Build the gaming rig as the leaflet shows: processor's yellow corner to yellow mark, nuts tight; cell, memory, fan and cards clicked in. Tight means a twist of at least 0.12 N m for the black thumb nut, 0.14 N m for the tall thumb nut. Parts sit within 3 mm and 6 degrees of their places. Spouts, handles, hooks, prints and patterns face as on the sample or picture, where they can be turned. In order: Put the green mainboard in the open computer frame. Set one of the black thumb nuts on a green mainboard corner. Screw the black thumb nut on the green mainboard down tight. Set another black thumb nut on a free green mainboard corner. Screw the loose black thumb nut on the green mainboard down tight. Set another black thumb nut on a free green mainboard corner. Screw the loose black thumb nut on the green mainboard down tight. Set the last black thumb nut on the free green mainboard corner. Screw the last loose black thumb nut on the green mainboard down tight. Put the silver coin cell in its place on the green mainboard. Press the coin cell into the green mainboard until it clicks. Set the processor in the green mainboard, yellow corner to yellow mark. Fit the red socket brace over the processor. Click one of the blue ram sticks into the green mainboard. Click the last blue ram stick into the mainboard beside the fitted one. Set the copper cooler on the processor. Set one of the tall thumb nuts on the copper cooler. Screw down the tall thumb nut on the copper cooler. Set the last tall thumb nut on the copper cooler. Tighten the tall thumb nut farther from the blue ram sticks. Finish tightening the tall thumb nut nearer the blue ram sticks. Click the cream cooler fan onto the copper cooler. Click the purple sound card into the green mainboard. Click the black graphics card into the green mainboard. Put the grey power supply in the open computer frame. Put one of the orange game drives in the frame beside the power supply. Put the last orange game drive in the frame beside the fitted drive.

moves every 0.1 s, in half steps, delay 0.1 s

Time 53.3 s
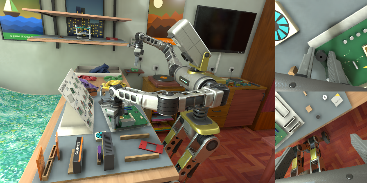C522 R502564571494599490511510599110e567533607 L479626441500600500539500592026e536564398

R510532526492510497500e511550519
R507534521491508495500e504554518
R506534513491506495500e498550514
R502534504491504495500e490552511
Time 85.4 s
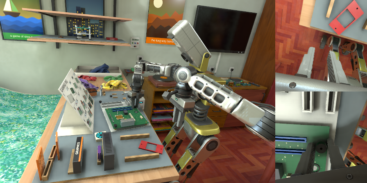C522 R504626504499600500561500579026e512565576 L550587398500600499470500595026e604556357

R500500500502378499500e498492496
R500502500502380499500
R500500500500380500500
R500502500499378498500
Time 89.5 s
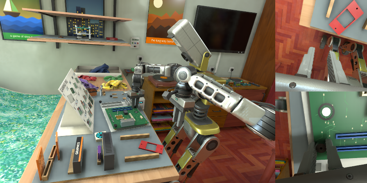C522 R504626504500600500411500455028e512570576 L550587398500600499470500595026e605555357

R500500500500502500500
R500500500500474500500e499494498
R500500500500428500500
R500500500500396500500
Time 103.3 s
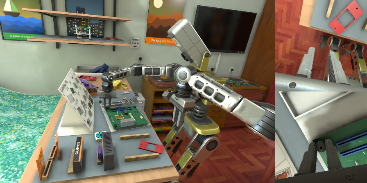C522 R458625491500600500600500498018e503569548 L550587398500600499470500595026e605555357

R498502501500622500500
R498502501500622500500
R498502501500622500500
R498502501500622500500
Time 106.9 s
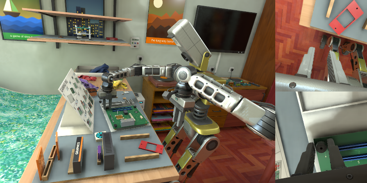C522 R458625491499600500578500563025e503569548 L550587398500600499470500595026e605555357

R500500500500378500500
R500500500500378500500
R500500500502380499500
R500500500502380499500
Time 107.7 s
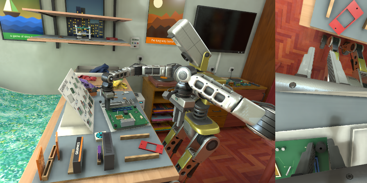C522 R458625491500600500447500585025e503568548 L550587398500600499470500595026e605555357

hold
R500500500500502500475
hold
hold
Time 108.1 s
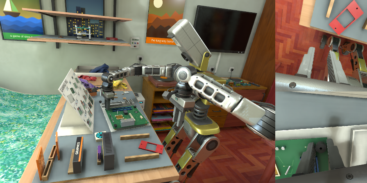C522 R458625491500600500447500585019e503568548 L550587398500600499470500595026e605555357

hold
R500500500500508500500
R500500500500550500500
R500502500500594500500
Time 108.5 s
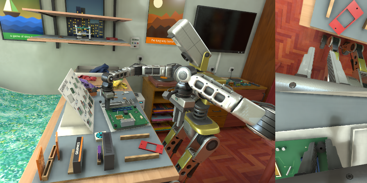C522 R458625491500600500461500592019e503568548 L550587398500600499470500595026e605555357

R500502500500616500500
R500500500500622500500
R500500500500622500500
R500500500500622500500
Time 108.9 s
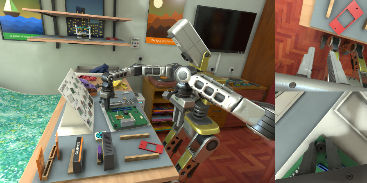C522 R458625491500600500546500589019e503569548 L550587398500600499470500595026e605555357

R500500500500622500500
R500500500500622500500
R500500500500622500500
R500500500500622500500e501496502
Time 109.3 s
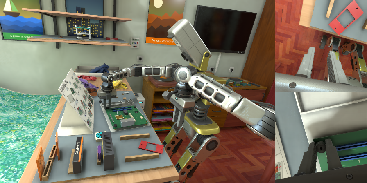C522 R458625491500600500598500520019e503569548 L550587398500600499470500595026e605555357

R500500500500620500500
R500500500500620500500
R500500500500622500500
R500500500500622500500
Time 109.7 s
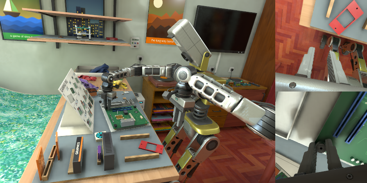C522 R458625491500600500577500436019e503569548 L550587398500600499470500595026e605555357

R500500500500622500500
R498500501500622500500
R498500501500622500500
R498500501500622500500
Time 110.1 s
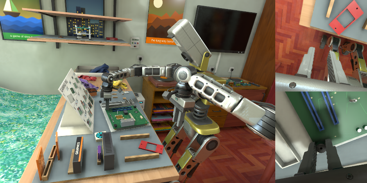C522 R458626491500600500498500400019e503570548 L550587398500600499470500595026e605555357

R498500501500622500500
R498500501500622500500
R498500501500622500500
R498500501500622500500
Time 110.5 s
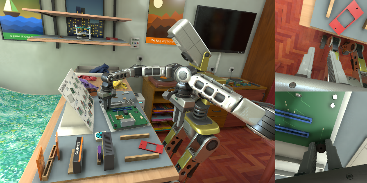C522 R458626491500600500421500439019e503571548 L550587398500600499470500595026e605555357

R498500501500622500500
R498500501500614500510
R498500501500572500507
R501502502500526500500
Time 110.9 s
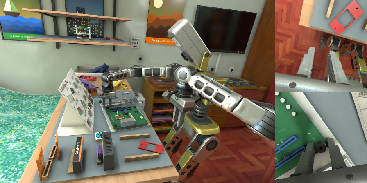C522 R457625491500600500400500510026e503572548 L550587398500600499470500595026e605555357

R502502499500504500500
R500500500500492500500
R500500500500450500500
R500500500500404500500
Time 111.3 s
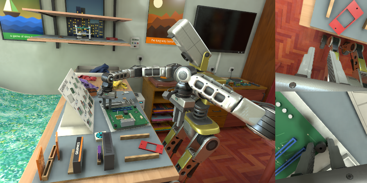C522 R458626491500600500400500497026e503572548 L550587398500600499470500595026e605555357

R500500500500382500500
R500500500500380500500
R500500500500378500500
R500500500501378502500
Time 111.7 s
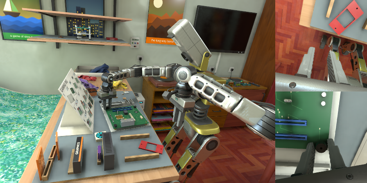C522 R458626491500600500438500421026e503571548 L550587398500600499470500595026e605555357

R500500500501378502500
R500500500500378500500
R500500500500378500500
R500500500500378500500
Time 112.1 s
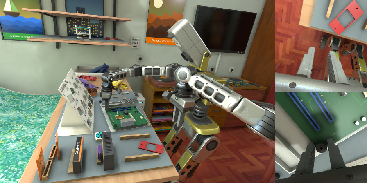C522 R458626491500600500523500403026e503570548 L550587398500600499470500595026e605555357

R500500500500380500500
R500500500500380500500
R500500500500378500500
R500498500500378500500
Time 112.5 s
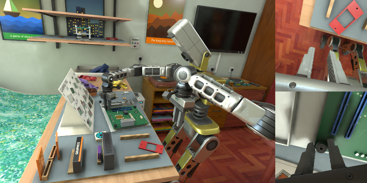C522 R458626491500600500590500457026e503569548 L550587398500600499470500595026e605555357

R500498500500378500500
R500500500500378500500
R500500500500378500500
R500500500500378500500
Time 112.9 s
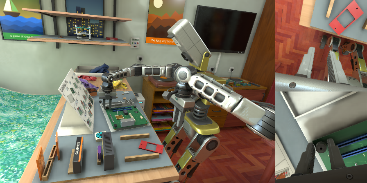C522 R458626491500600500590500544026e503569548 L550587398500600499470500595026e605555357

R500500500500378500500
R500500500500378500500
R500500500500380500500
R500500500500380500500
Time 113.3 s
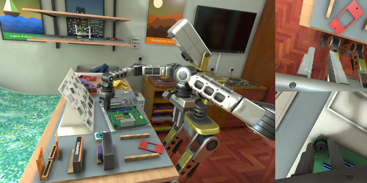C522 R458626491500600500511500599026e503568548 L550587398500600499470500595026e605555357

R500500500500378500500
R500500500500386500500
R500500500500428500500
R500500500500472500500
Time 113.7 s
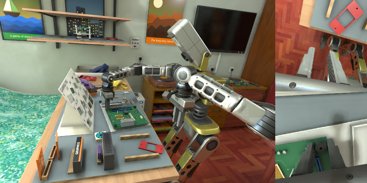C522 R458626491500600500449500586026e503568548 L550587398500600499470500595026e605555357

hold
hold
R500500500500502500474
hold
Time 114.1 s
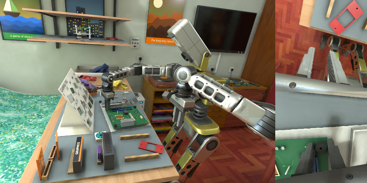C522 R458626491500600500447500585018e503568548 L550587398500600499470500595026e605555357

hold
hold
R500500500500508500500
R500500500500550500500
R500500500500594500500
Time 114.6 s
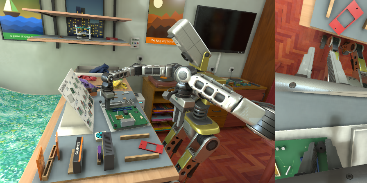C522 R458626491500600499453501588018e503568548 L550587398500600499470500595026e605555357

R500500500500616500500
R500500500500622500500
R500500500500622500500
R500500500500622500500
